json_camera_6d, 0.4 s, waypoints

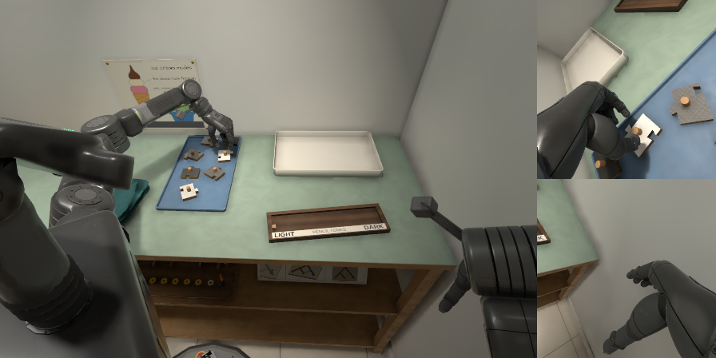R 326 174 464, 3 73 69, 85 -38 37, 96, tips 15 -12 123, 21 106 124, 4 106 125, -13 107 122, -28 104 102. L -167 -122 1054, 3 72 69, -96 -18 23, 19, tips 15 -23 124, 15 -71 126, 6 -44 75, -10 -40 66, -22 -39 60. Base. Camera 693, -3 -73 -69
{"right": {"position": [0.326, 0.174, 0.464], "rotation": [-0.531, -0.568, 0.629, 0.847, -0.385, 0.368], "gripper": 0.096, "thumb": [0.015, -0.012, 0.123], "index": [0.021, 0.106, 0.124], "middle": [0.004, 0.106, 0.125], "ring": [-0.013, 0.107, 0.122], "little": [-0.028, 0.104, 0.102]}, "left": {"position": [-0.167, -0.122, 1.054], "rotation": [-0.289, 0.666, -0.687, -0.957, -0.176, 0.232], "gripper": 0.019, "thumb": [0.015, -0.023, 0.124], "index": [0.015, -0.071, 0.126], "middle": [0.006, -0.044, 0.075], "ring": [-0.010, -0.040, 0.066], "little": [-0.022, -0.039, 0.060]}, "base": [0.000, 0.000, 0.000]}

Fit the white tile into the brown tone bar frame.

{"right": {"position": [0.326, 0.174, 0.465], "rotation": [-0.531, -0.568, 0.628, 0.847, -0.385, 0.367], "gripper": 0.096, "thumb": [0.015, -0.012, 0.123], "index": [0.021, 0.106, 0.124], "middle": [0.004, 0.106, 0.125], "ring": [-0.013, 0.107, 0.122], "little": [-0.028, 0.104, 0.102]}, "left": {"position": [-0.168, -0.114, 1.067], "rotation": [-0.287, 0.666, -0.689, -0.957, -0.170, 0.235], "gripper": 0.008, "thumb": [0.015, -0.031, 0.125], "index": [0.015, -0.062, 0.126], "middle": [0.006, -0.044, 0.075], "ring": [-0.010, -0.040, 0.066], "little": [-0.021, -0.039, 0.059]}, "base": [0.000, 0.000, 0.000]}
